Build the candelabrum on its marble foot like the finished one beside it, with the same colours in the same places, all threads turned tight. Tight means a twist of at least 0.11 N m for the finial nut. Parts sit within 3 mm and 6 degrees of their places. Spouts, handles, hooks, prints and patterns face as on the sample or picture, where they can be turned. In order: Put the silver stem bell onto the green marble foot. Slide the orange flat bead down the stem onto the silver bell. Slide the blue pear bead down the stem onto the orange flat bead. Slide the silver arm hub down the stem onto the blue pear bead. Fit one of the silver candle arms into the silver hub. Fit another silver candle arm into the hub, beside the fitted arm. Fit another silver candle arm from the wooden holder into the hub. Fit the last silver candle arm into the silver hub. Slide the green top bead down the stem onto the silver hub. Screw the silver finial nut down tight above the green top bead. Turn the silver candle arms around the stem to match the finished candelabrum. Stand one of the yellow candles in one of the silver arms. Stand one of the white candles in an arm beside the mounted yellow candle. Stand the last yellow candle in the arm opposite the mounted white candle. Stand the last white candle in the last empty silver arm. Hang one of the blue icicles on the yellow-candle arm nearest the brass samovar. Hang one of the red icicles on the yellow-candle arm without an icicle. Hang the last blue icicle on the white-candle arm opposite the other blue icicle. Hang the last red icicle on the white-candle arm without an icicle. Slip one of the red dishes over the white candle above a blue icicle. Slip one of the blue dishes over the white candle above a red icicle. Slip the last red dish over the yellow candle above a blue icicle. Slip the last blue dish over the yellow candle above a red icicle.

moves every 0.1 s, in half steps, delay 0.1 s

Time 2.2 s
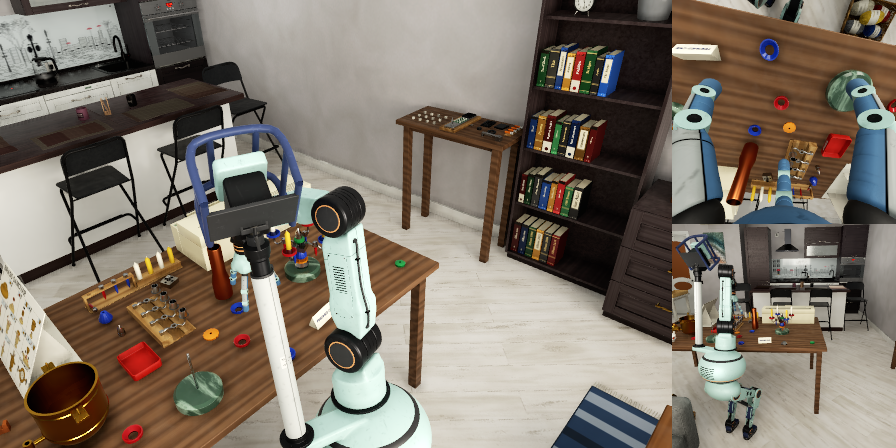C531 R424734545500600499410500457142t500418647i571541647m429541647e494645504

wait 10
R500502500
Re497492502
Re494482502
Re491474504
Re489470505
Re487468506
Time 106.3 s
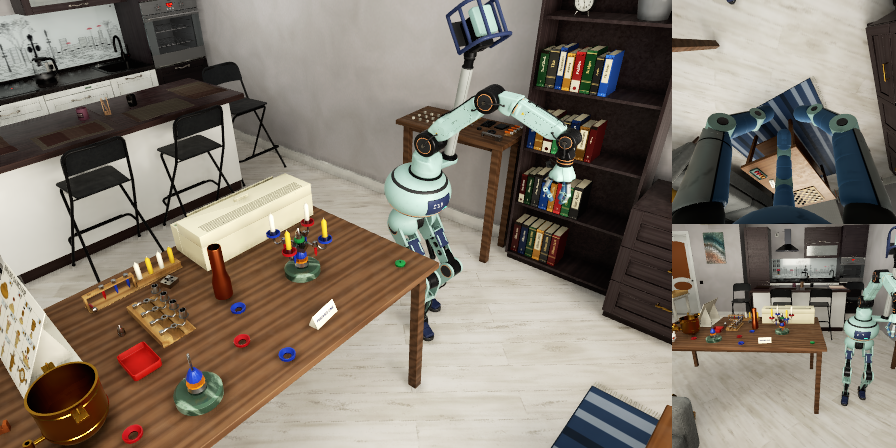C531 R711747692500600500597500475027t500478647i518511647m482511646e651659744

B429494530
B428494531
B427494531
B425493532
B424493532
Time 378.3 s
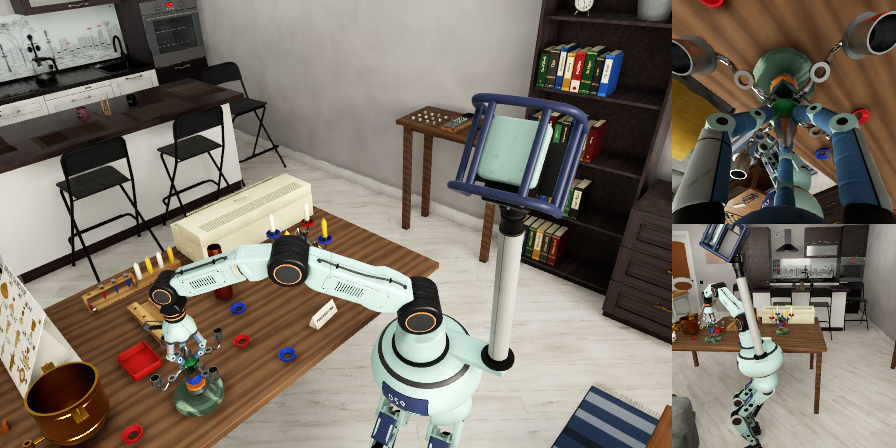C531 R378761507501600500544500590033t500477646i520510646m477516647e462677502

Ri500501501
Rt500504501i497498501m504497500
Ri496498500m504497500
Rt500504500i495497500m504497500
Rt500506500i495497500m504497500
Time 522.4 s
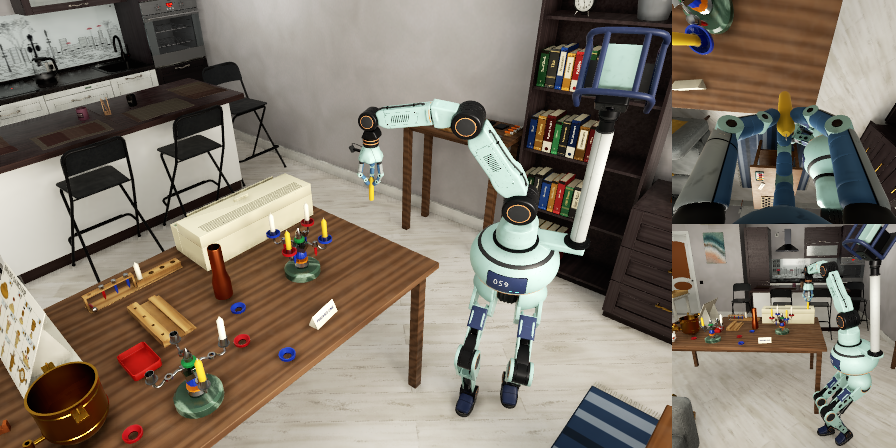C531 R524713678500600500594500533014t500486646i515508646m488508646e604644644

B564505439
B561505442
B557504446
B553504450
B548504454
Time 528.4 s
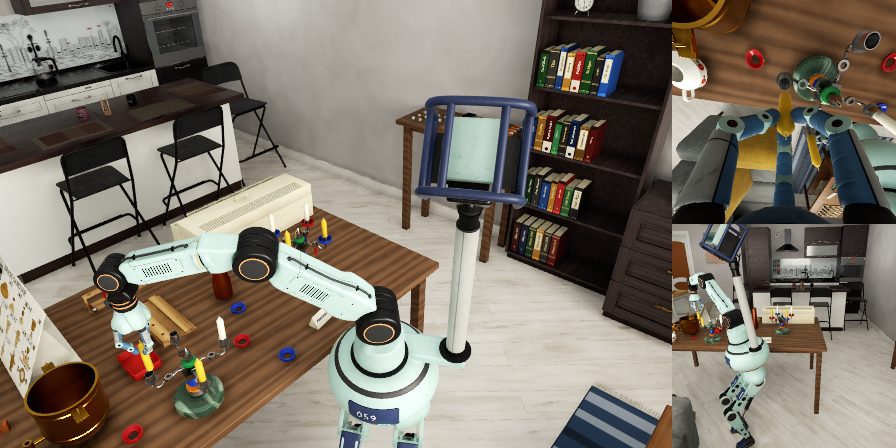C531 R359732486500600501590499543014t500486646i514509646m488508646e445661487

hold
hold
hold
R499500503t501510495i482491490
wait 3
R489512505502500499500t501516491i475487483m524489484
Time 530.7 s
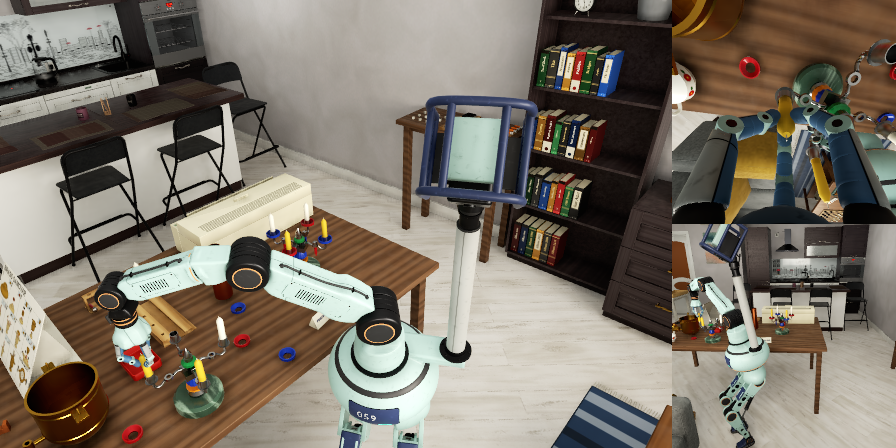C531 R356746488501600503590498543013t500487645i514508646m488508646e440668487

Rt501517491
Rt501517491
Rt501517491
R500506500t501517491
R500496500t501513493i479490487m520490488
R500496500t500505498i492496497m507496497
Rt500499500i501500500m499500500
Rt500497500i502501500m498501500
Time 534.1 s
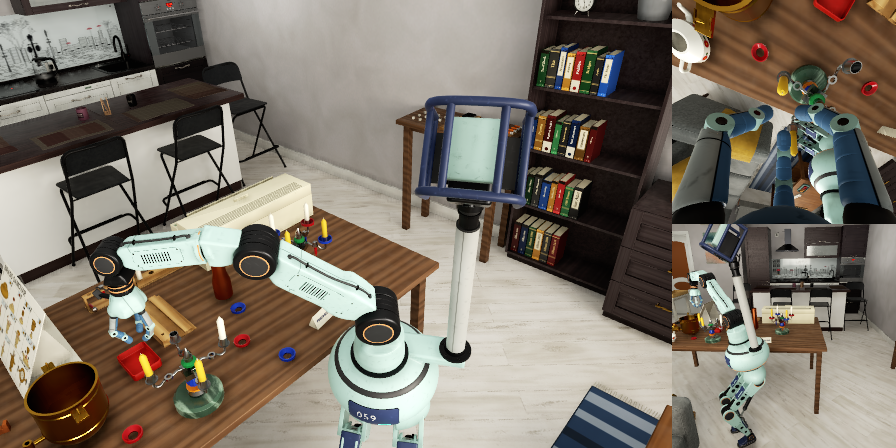C531 R359722489500600500576500565030t500477646i520512647m480511646e446660488

B486505490
B478507485
B471510480
B464512476
B458515472
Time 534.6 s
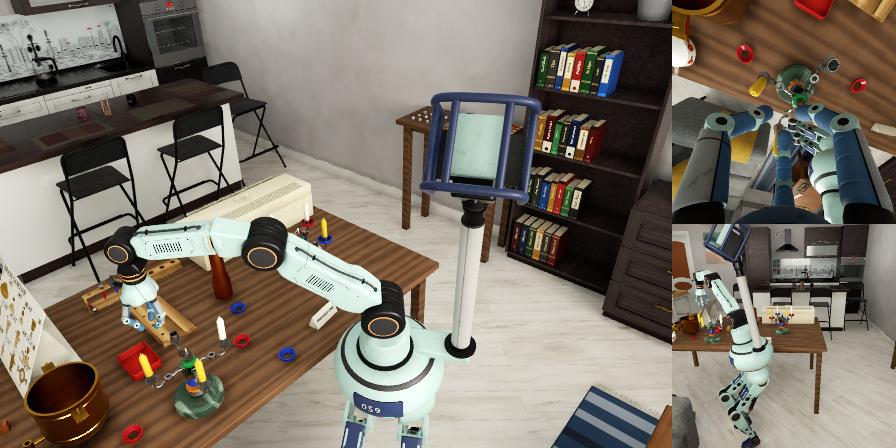C531 R364722503500600500578500562030t500477647i520512647m480511646e451660499

B453517467
B448519463
B443521460
B440522459
B437523456
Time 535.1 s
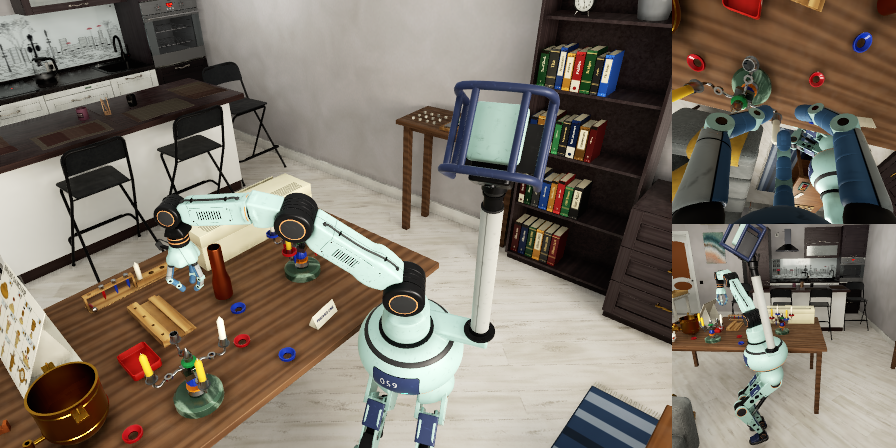C531 R386722550500600500587500550030t500477647i520512647m480511646e474660537

B434524454
B433525453
B433525454
B433525454
B435524455
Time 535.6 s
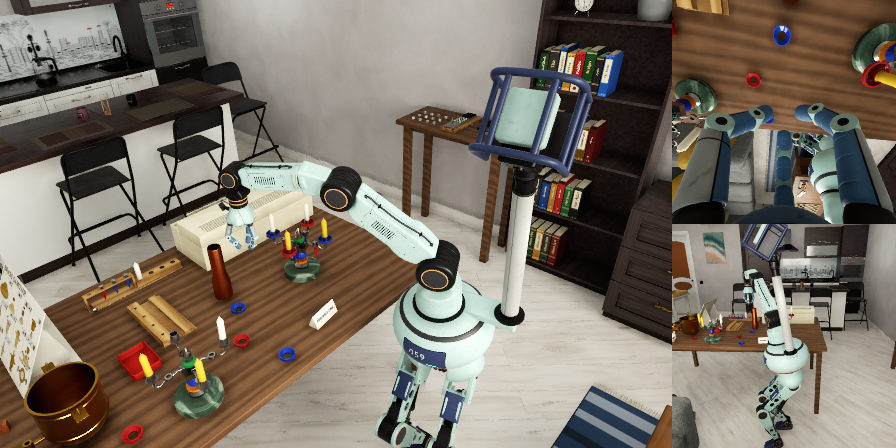C531 R418722597500600500593500536030t500477647i520512647m480511646e500660567

B437523456
B440522458
B443521460
B448519463
B452517467
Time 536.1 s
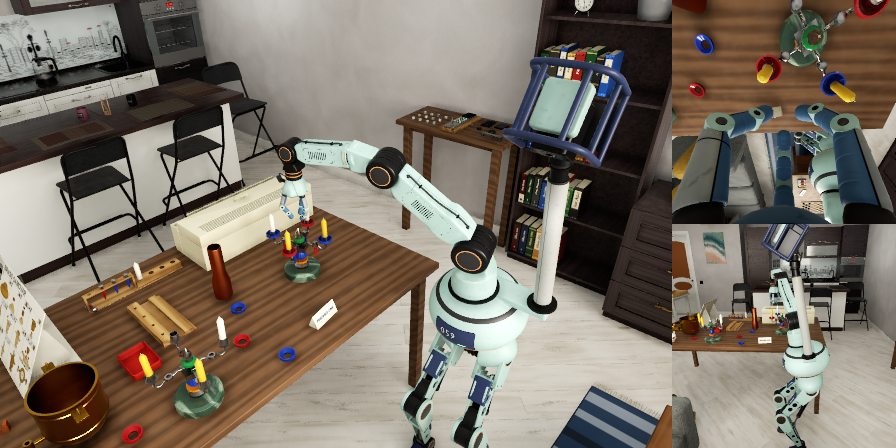C531 R458722639500600500598500520030t500477647i520512647m480511646e534660597

B458515472
B465513476
B471510480
B478507484
B485505489
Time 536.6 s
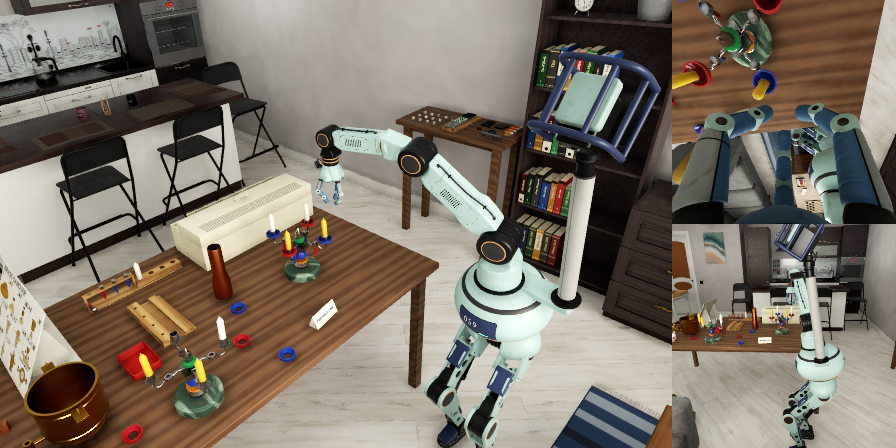C531 R488721663499600500599501510030t500477647i520512647m480511646e559660613

B492503495
B496500501
B495499506
B489498512
B481497518
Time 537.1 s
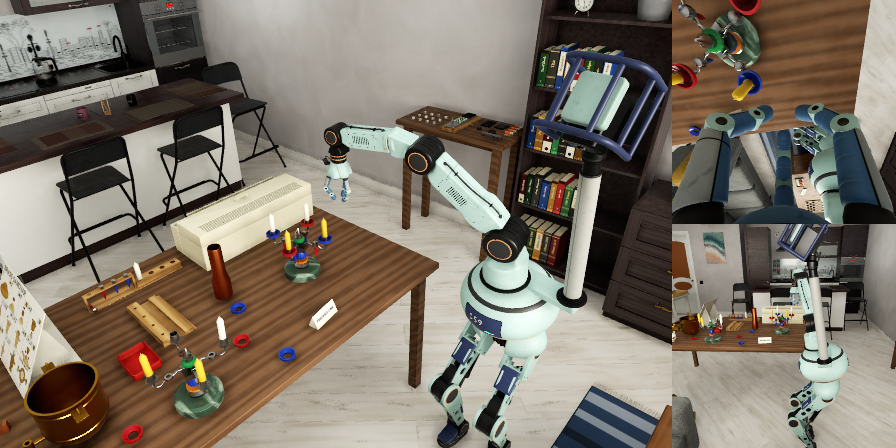C531 R493722666500600500600500509030t500477647i520512647m480511646e564660616

B474496524
B469495529
B464494534
B458493540
B454492544
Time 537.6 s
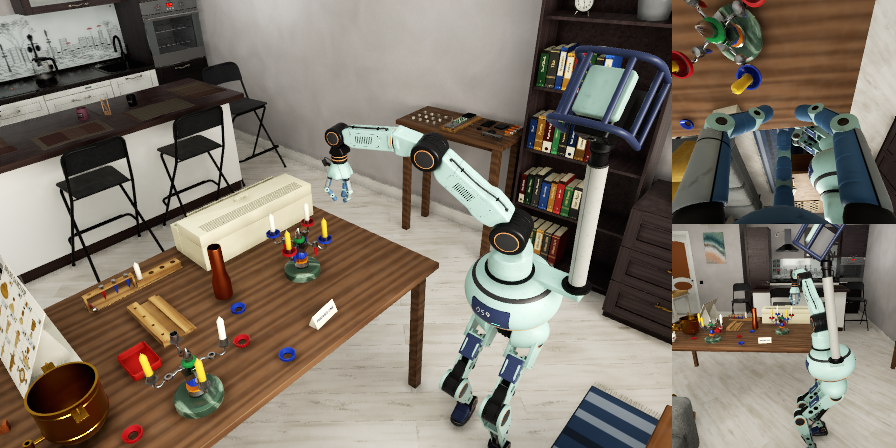C531 R495722665500600500598500520030t500477647i520512647m480511646e571660623

B449491549
B446490553
B441488558
B438487560
B435487563
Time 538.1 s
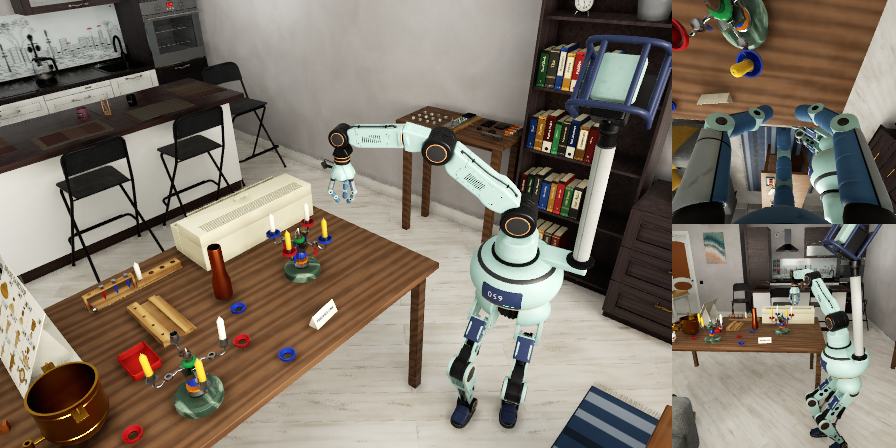C531 R497722662500600500593500537030t500477646i520512647m480511646e579660634

B433487566
B432486567
B429485569
B429485569
B428485571
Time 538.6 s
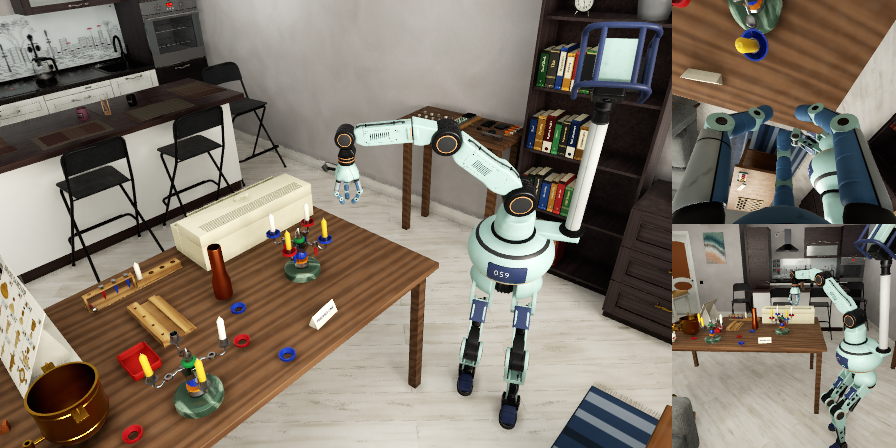C531 R501722660500600500581500558030t500477646i520512647m480511646e588660653

B428485571
B429486569
B430486568
B432486567
B434486565
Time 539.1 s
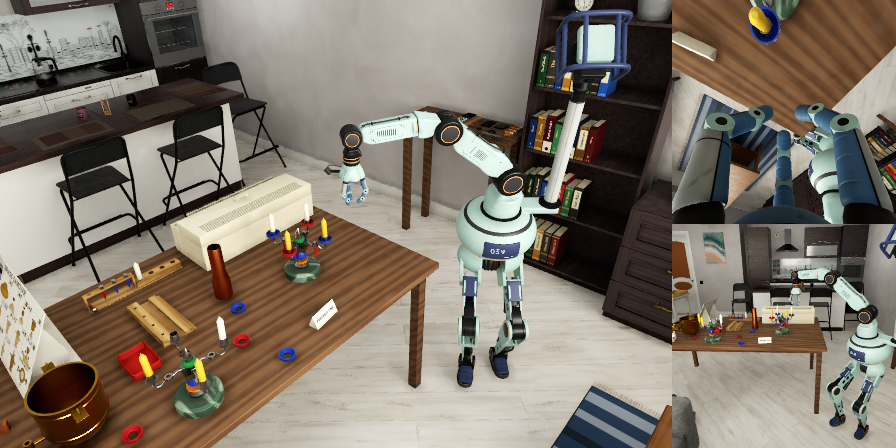C531 R507721659500600500561500579030t500477647i520512647m480511646e592660679

B436487563
R498500501 B440489559
B443490555
B446490552
B450490548
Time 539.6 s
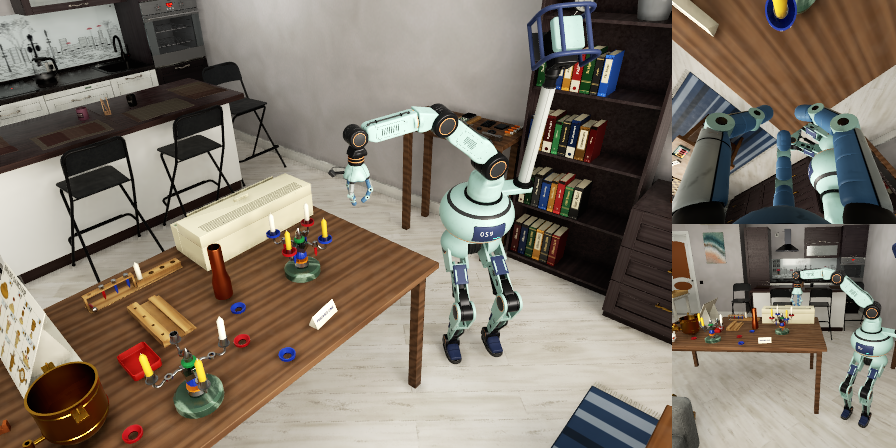C531 R511721659500600500543500590030t500477646i520512647m480511646e590660693

B455492544
B461493539
B467494533
B472495527
B477497522
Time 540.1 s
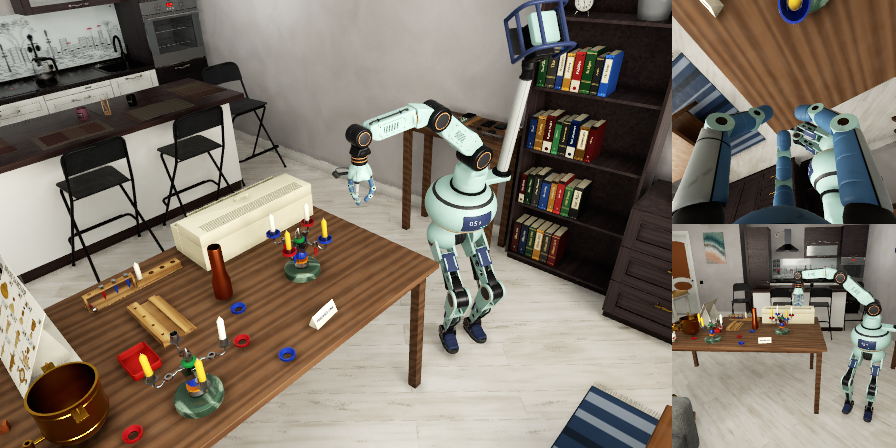C531 R514721659500600500527500596030t500477646i520512647m480511646e586660707

B483498516
B489499510
hold
hold
hold
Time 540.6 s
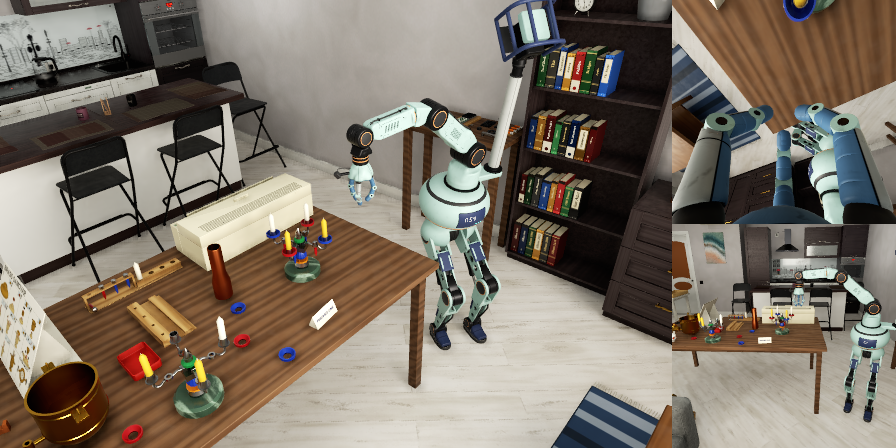C531 R514722660500600500523500597030t500477647i520512647m480511646e585660710

hold
hold
hold
B498500501
B495501503
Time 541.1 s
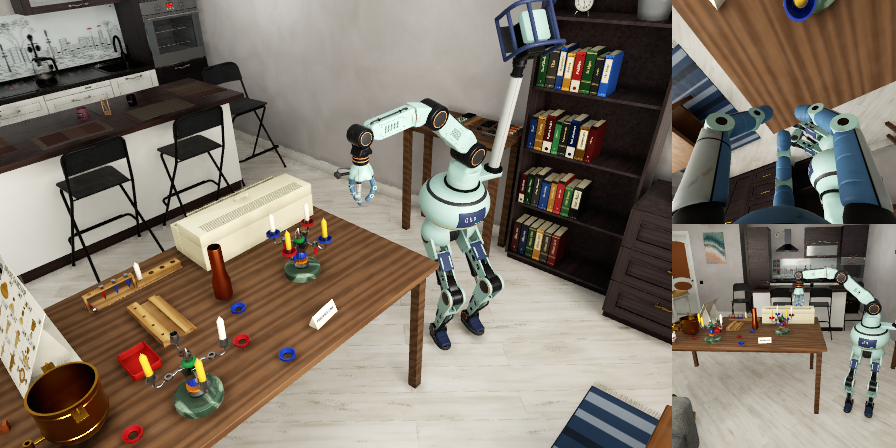C531 R515722660500600500523500597030t500477647i520512647m480511646e585660710

B491501506
B487501509
B484502511
B480502514
B476502516
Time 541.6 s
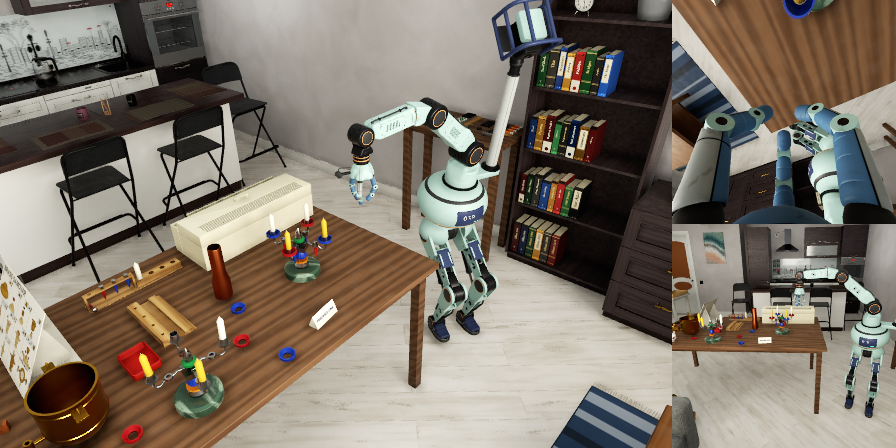C531 R515722662500600500521500598030t500477647i520512647m480511646e585660714

B473503518
B469503521
B465503523
B462504525
B459504528
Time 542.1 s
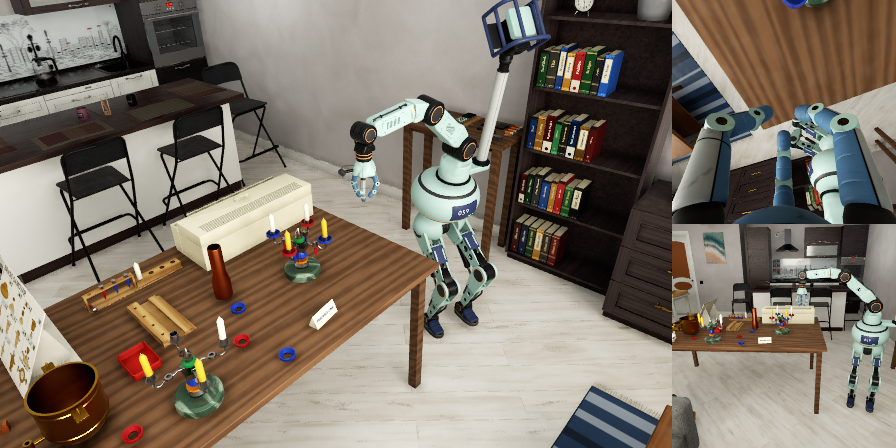C531 R518722668500600500514500599030t500477646i520512647m480511646e583660725

B456504530
B453504532
B450504534
B447504536
B444505537
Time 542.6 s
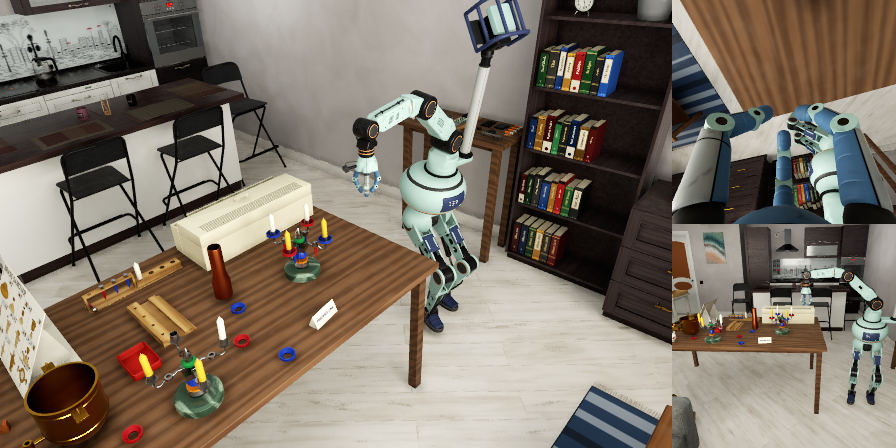C531 R521722678500600500502500600030t500477647i520512647m480511646e579660742

B442505539
B440505541
B437505543
B434505544
B432505546
